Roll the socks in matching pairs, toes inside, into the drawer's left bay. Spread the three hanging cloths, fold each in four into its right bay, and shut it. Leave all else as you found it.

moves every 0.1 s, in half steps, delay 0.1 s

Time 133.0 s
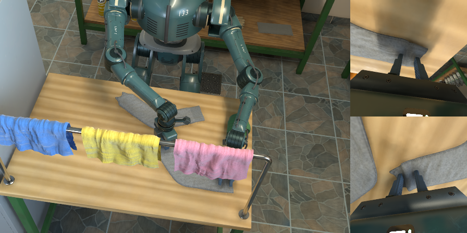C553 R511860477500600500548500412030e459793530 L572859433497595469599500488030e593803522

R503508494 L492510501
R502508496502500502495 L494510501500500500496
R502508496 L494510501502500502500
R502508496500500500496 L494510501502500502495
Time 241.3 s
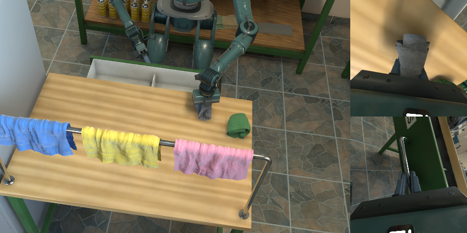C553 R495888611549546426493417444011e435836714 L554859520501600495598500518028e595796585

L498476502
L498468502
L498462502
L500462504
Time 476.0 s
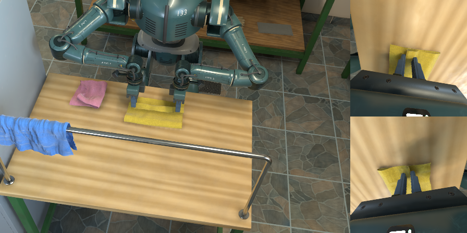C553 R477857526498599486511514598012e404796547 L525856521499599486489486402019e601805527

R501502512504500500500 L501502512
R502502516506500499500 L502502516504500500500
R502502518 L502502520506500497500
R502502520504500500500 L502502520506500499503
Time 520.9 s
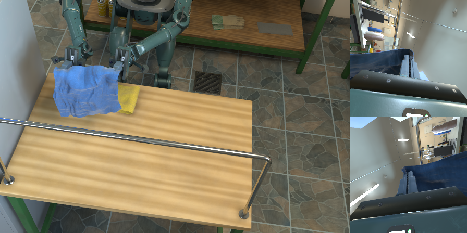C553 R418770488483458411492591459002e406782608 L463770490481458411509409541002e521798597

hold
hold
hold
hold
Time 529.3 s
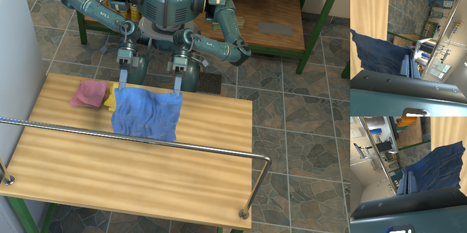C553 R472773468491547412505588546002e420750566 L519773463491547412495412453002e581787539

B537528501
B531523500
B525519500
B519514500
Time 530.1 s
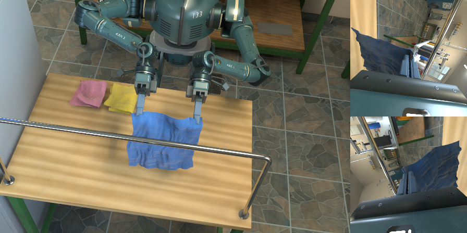C553 R486773445491547412504588546002e434750543 L534773440491547412495412453002e596787516

hold
hold
hold
hold
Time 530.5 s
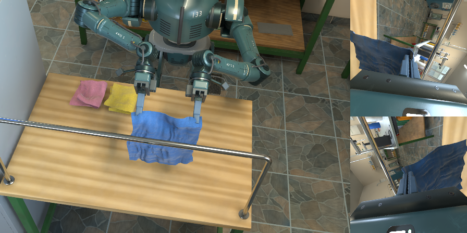C553 R486773445491547412504589546002e434750543 L534773440491547412495412454002e596787517

hold
hold
hold
hold
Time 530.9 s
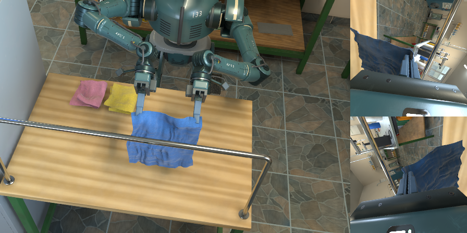C553 R486773445491547412504589546002e434750543 L534773440491547412495412454002e596787516

hold
hold
hold
hold
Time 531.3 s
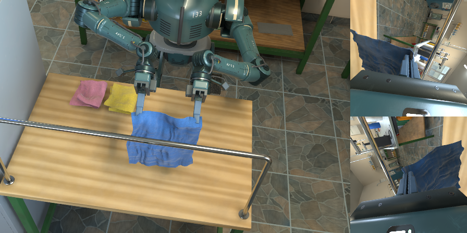C553 R486773445491547412504589546002e434750543 L534773440491547412495412454002e596787516

hold
hold
hold
hold
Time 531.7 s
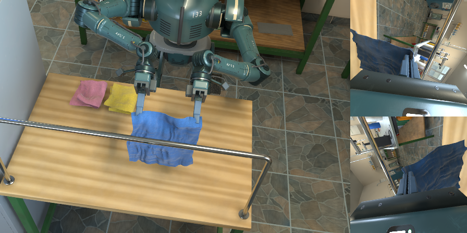C553 R486773445491547412504589546002e434750543 L534773440491547412495412454002e596787516

hold
hold
hold
hold
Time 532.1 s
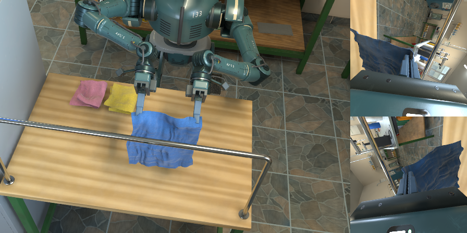C553 R486773445491547412504589546002e434750543 L534773440491547412495412454002e596787516

hold
hold
hold
hold
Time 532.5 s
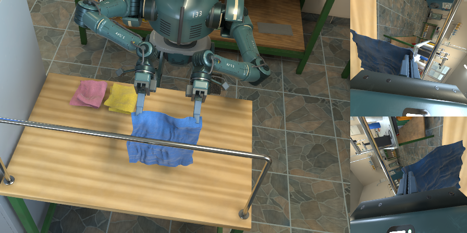C553 R486773445491547412504589546002e434750543 L534773440491547412495412454002e596787516

hold
hold
hold
hold
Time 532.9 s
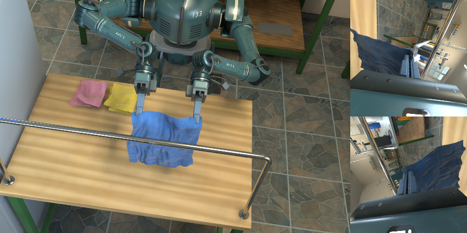C553 R486773445491547412504589546002e434750543 L534773440491547412495412454002e596787516

hold
hold
hold
R500506500 L500506500
R500514500 L500514500
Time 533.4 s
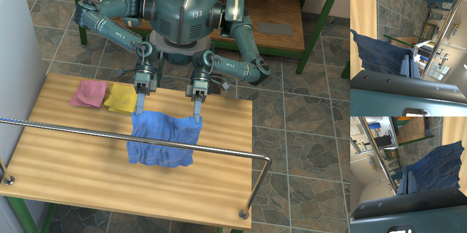C553 R486773445491547412504589546002e434750543 L534773440491547412495412454002e596787516

R500528500 L500528500
R500538500502500500500 L500536500502500500500
R500542500 L500540502
R500542502502502500500 L500542502502500500500
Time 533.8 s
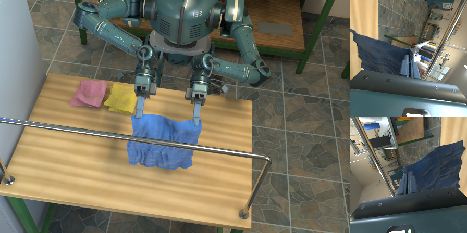C553 R486778445491547412504588547002e434752542 L534778440491547412495412453002e597790517

R500540502502502500500 L500540502
R500540504504500500500 L500538502502502500500
R501538510 L503536510504500500500
R502536518504500500500e492506503 L504534520504500500500
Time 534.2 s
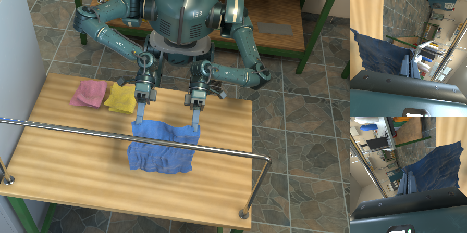C553 R486786446491548413505588548002e433756541 L534786441491548413495412452002e598795518

R503532526e490502505 L503532528
R503526532504500500500e488502505 L503530532504500500500
R503526534506500499500e488502505 L503526534506500499500
R504524536506500499500 L503524534506500499500
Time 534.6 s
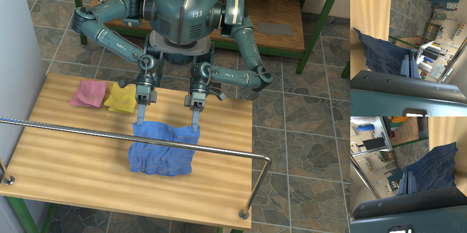C553 R487793451491550414505587550002e431757542 L535793446491550414495413451002e601799519

R504522536506500499500 L504522536506500499500
R504520538506500499500 L504522538506500499500
R504520540506500499500 L504520540508500499500
R506518540506500499500 L506518540508500499500
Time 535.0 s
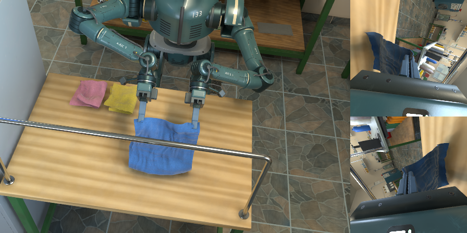C553 R487798458491553416505585553002e428758543 L535798453491553416494415447002e604802521

R504518540506500499500 L506518540506500499500
R504518540508500499500 L506518540506500499500
R504518540508500499500e495494507 L504518540506500499500
R506520538506500499500 L504518538508500499500
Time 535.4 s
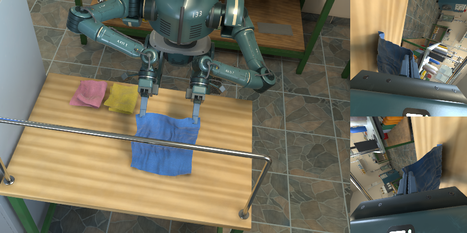C553 R489802468492558419506582557002e426758545 L537802463491557418494418443002e607805522

R504522538506500499500 L504522538508500499500
R504524536508500499500 L504522536508500499500
R503524534508500499500 L504524536508500499500
R503526534508502499500 L505526534508500499500
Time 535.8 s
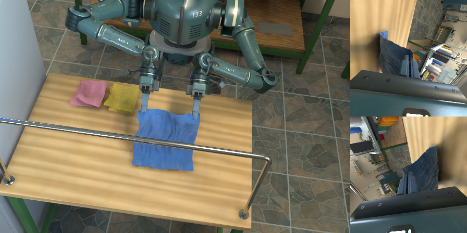C553 R489806475492561421506580560002e425758545 L537806470491561421494420440002e608807523

R503528534508500499500 L505528534508500499500
R503528534508500499500 L503528532508500499500
R503528534508500499500 L501528532508500499500
R505528532508500499500 L503528532508498499500
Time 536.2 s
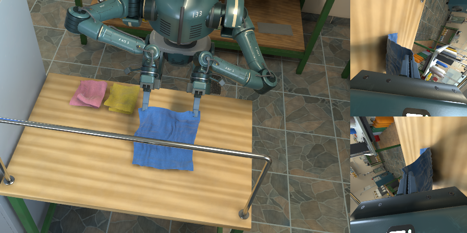C553 R490811482492565424507576564002e424759545 L538812477491565424493424436002e609809525

R505530532508500499500e502502498 L505530534508500497500
R503530532508500499500 L503530532508500499500
R503530532508500499500 L503530532508500499500
R503532532508500499500 L503530532508500499500
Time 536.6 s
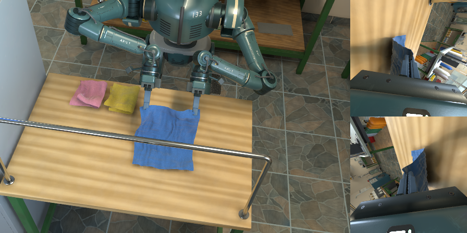C553 R491818489492569428507573568002e424761545 L539818484492569428493427432002e610812527

R503532532508500499500 L505530532508500499500
R503530532508500499500 L503532532508500499500
R503530532508500499500 L503532532508500499500
R503530532508500499500 L503530532508500499500
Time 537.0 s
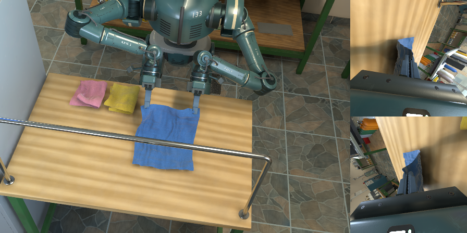C553 R491824496493572432508569572002e424763544 L539824490493572431492431428002e611816529

R505532532508500499500 L503530532508500499500
R505530532508500499500 L503530534508500499500
R503530532508500499500 L503530532508500499500
R501530532508500499500e506506495 L503528532508500499500
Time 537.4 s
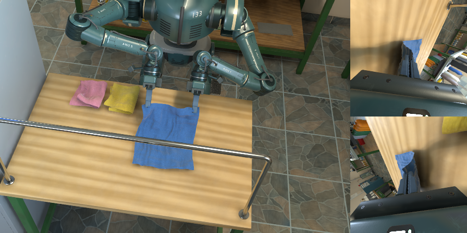C553 R492830502493576435508565576002e424766543 L540830497493576435492435424002e612819531

R503530532508500499500 L503528532508500499500
R505528532506500499500 L505528532508500499500
R503530532508500499500 L505530532508500497500
R503530532508500499500 L503530532506500497500
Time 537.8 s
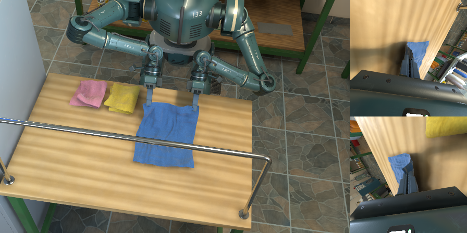C553 R493837509493579439509561579002e426768541 L541836504493579440492439421002e613823534

R503530532508500499500 L501530532506500499500
R503528532506500499500 L503528532508500499500
R503530532508500499500 L505530532508500499500
R503530532508500499500 L503528532508500499500
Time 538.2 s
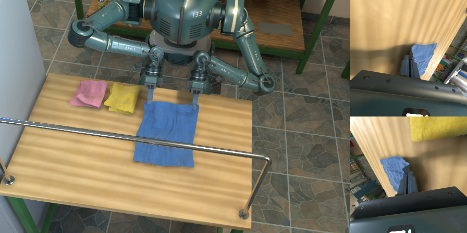C553 R494843516494582443509557582002e427772540 L541843511494582443491443418002e614826536

R503530534508500499500 L503530532508500499500
R503528534508500499500 L503528532508500499500
R503528532508500499500 L503528534508500499500
R503528532508500499500 L503528534508500499500
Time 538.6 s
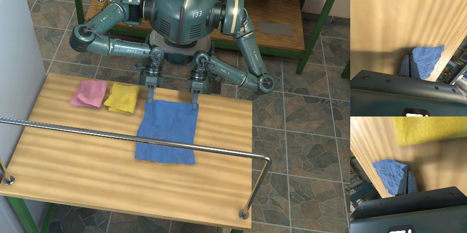C553 R494849523494585448509552585002e428776538 L542849517495585448491447416002e615829539

R503528532508500499500 L503528532510500499500
R503526532510500499500e510514495 L503524530510500499500
R502520524508500499500 L502520524508500499500e505506506
R501512514 L502512516
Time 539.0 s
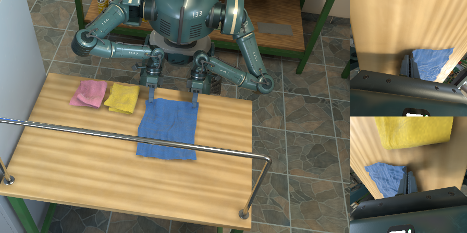C553 R495855529495588453509547588002e430780537 L543855524495588453491453412002e615832542

R501506508502500500500 L501504506502500500500
L500502502
hold
hold
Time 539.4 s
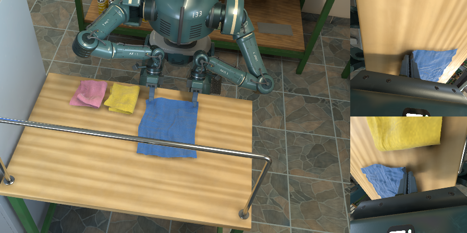C553 R495856532495589455510546588002e430781537 L543856526495589455490454412002e616832543

hold
hold
L500500502
hold
L500500502
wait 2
R500500502502500500500
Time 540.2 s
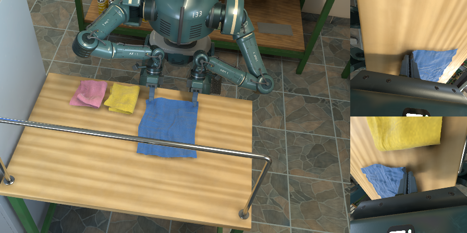C553 R495856531495589455510546588002e430781537 L543856527495589455490454412002e616832543

R500498502502500500510 L500500500502500500510
R500498502504500500506 L500498502504500500506
R500498502506500499504 L500498502506500499506e501488490
R500500502506500499500 L500500502506500499500e503482486
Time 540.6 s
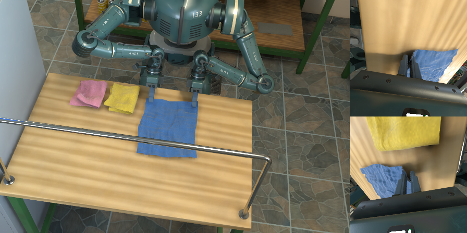C553 R495856532495590457510544589007e430781537 L543856527495590456490456411006e616832543

R500500500506498499510 L500500500506500499506e505482485
R500500502506498499500 L500500502506500499500e503484488
R500500502506500499505 L500500502506500499505e503484490
R502500504506500499500 L500500504506500499500e503486490
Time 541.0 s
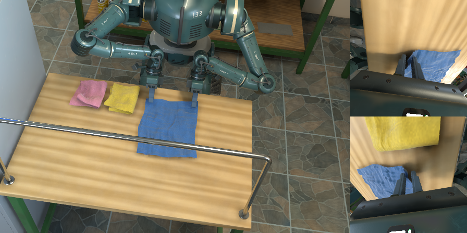C553 R495856532496592460509540591020e429780538 L543856527496592460490460409020e616829540

R500500504506500499500 L500500504508500499500e503486490
R501500508508500499500 L501502508510500499500e501486490
R501502512512500499500 L501502512510500499500e501486490
R502504518512500499500 L504504518512500499500e501490494
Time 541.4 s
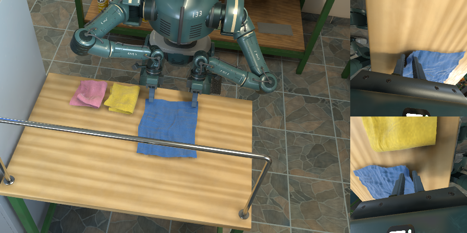C553 R496856534496594466509535593021e428780538 L543856529496594466490466407021e617826538

R502504522512500499504 L504504522512500499504e501490494
R502504524512500499500 L502504524512500499500e501490492
R502502522512500499500 L502502524512500499500e499488492
R502500522512500499500 L502500522512500499500e499488492
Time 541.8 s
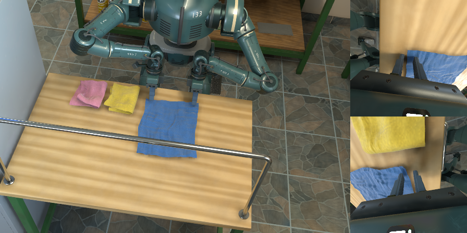C553 R496857538497597474510526596025e427780538 L544857533497596474490474404025e617824536

R502500522510500499500 L502498520510500499500e499488492
R502498520510500499500 L502498518510500499500e499488492
R501496514508500499504 L501496514510500499504e499486492
R501492506506500499500 L503492508e501480490
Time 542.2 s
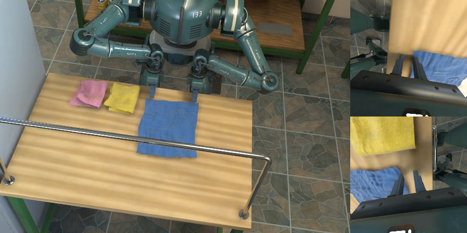C553 R496857542498598481510519598025e427780539 L544857537498598481490481402025e617821534

R500488500504500498504 L502488500504500500507e501476488
R499480492504500498500 L499480492e500468482
R499472486504500500504 L499474486502500500504e500456478
R500464478 L498466480504500500500e500446476
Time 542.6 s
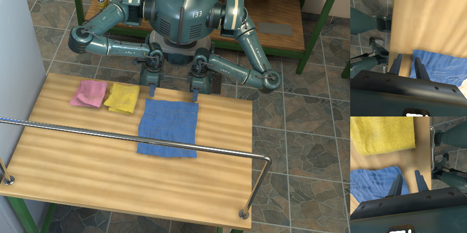C553 R496853542499599485510516598037e426779540 L544853537498599484490483402037e617816532

R497460474502500500503 L497460474504500498503e500442476
R497456470502500500500 L497456468e504436478
R497456466 L497456466502500500500e502440484
R497464472 L497464472e503460490
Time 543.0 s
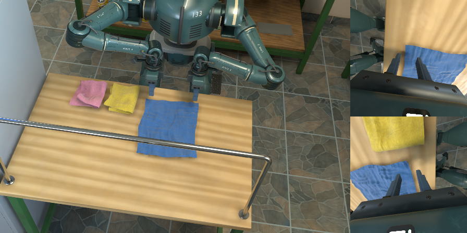C553 R496845536499599486510514598040e424773542 L544845531499599486490486402040e617804527

R498476480502500500500 L498476480
R497488490 L499488490
hold
R500500500
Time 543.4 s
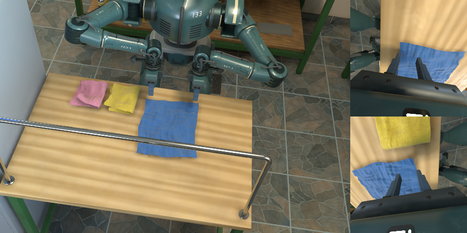C553 R495840533499599487510513599040e422770543 L543840527498599486490486401040e617798525

hold
R500500498 L500502498
R499500490 L499502492
R498500480500500500503 L498500480502500500503
R496500462502500500500 L496500462504500500500
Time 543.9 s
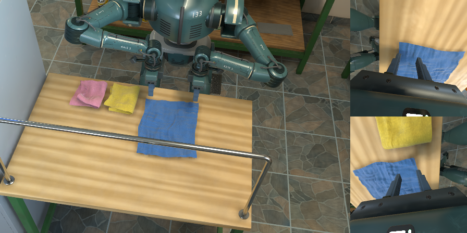C553 R495840531499599487510513599040e422770543 L543840526498599486490486401041e617798525

R495500446504500500500 L495500448504500500500
R494500436506500499500 L494500438504500500500
R495500434 L494500436504500500500
R495500432504500500500 L496500436504500500500
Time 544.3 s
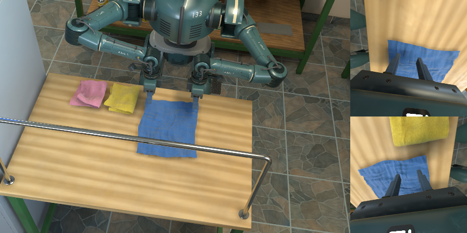C553 R494840520499599490510510599043e423771543 L542840515499599490490490401043e617798525

R493502434504500500503e513500491 L496500436504500500503
R493500434504500500500 L496500436506500499500
R493500432504500500500 L494500436
R493502432504500500500 L494502436504500500500
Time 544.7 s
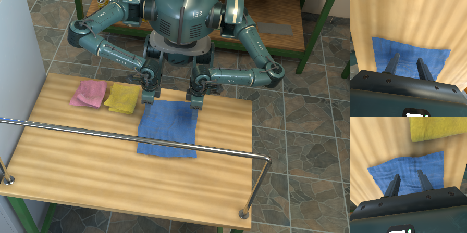C553 R493840506499600493510507599046e425772541 L541840502499600494489494401046e614797523

R493504432504500500500 L495504434
R495506430 L495508432504500500500
R495510428502500500500 L493510432
R495514428502500500500e536512480 L493514432502500500500
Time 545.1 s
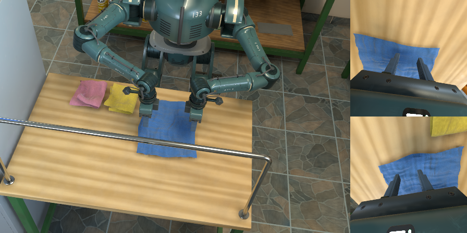C553 R492841491500600496510504599046e431775537 L540842488500600497489497401046e609796521

R493518432504500500500e540512480 L496518436502500500500
R494522438 L496522440502500500500
R495526446502502500500 L495526448502500500500
R496536456 L496536456
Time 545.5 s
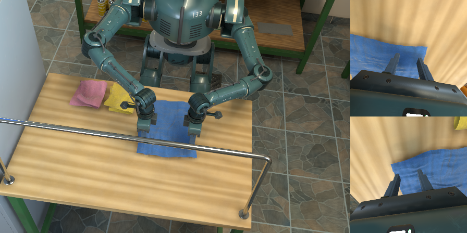C553 R490846477500600499510501599046e439778533 L539846475500600500489500401046e601796519

R496544464 L496544464
R498540476 L498540476
R499528486 L497528486
R499514494 L499512494
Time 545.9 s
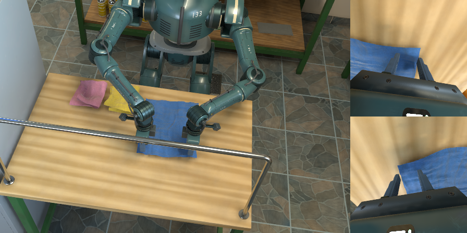C553 R490854471500600500511500599046e445784530 L539854468500600500489500401046e595799518

hold
hold
R500498500
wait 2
R500504502 L500504500
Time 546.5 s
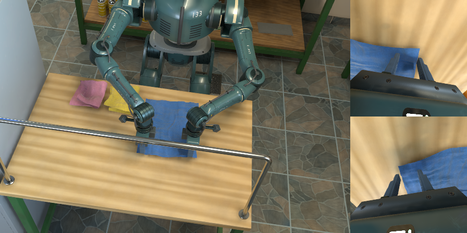C553 R490855470500600499511501599046e446785530 L538855468500600500489500401046e594800518

R498508502 L498508500
R498516504 L498514500
R499520506502498500500 L498518502
R501520506 L498518502
